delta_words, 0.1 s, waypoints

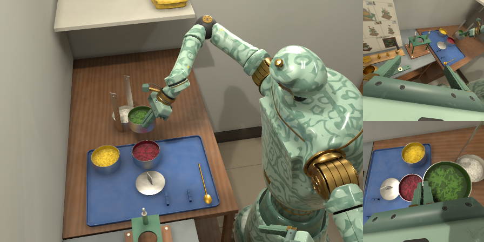R -150 975 975, -59 78 -22, -34 0 94, 3. L 158 806 386, -72 55 42, 46 -8 89, 110. Base. Camera 1112, -1 70 71, 100 2 0

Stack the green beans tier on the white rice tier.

R down 6 away 45 ccw 3 close 3 L down 1 B500500500
